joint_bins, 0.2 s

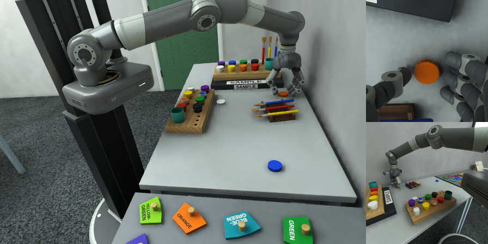R joints -43 76 35 43 -60 81 9, 492 616 30, 0 0 -100, 81 59 0, 46, tips 0 -36 176, 30 33 178, 0 33 178, -30 33 178. Torso joints 779. Base. Camera 827 -374 530, -61 59 -53, 75 65 -14

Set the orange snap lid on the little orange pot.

127 130 128 126 128 127 128 61 128 129 128 128 127 128 128 127 128 128 127 128 128 128 128 128
